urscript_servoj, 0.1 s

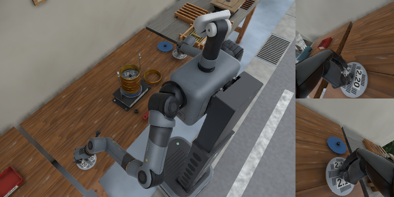R joints 5 37 -12 78 12 -48 44, 563 -480 61, 0 -2 -100, 89 -46 0, 8, tips 17 35 123, 24 58 124, 6 60 125, -13 54 121. L joints -35 40 0 102 1 -47 73, 325 553 52, 1 0 -100, -60 -80 0, 27, tips 17 -25 124, 26 -69 124, 6 -68 125, -15 -69 121. Torso joints 733. Base. Camera -253 583 1274, 43 -38 -82, -66 -75 0
servoj([0.0881, 0.6479, -0.2170, 1.3561, 0.2158, -0.8365, 0.7607]) # right
rq_move(234) # right
set_thumb([0.017, 0.035, 0.123]) # right
set_index([0.024, 0.058, 0.124]) # right
set_middle([0.006, 0.060, 0.125]) # right
set_ring([-0.013, 0.054, 0.121]) # right
servoj([-0.6045, 0.7025, 0.0024, 1.7842, 0.0105, -0.8275, 1.2674]) # left
rq_move(184) # left
set_thumb([0.017, -0.025, 0.124]) # left
set_index([0.026, -0.069, 0.124]) # left
set_middle([0.006, -0.068, 0.125]) # left
set_ring([-0.015, -0.069, 0.121]) # left
set_torso([0.733])
set_base([0.000, 0.000, 0.0000])

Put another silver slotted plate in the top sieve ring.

servoj([0.0113, 0.6524, -0.2325, 1.5602, 0.1816, -0.9357, 0.7890]) # right
rq_move(255) # right
set_thumb([0.019, 0.052, 0.116]) # right
set_index([0.024, 0.047, 0.120]) # right
set_middle([0.006, 0.052, 0.122]) # right
set_ring([-0.014, 0.054, 0.121]) # right
rq_move(185) # left
set_thumb([0.017, -0.024, 0.124]) # left
set_index([0.025, -0.069, 0.124]) # left
set_base([0.000, 0.000, 0.0002])
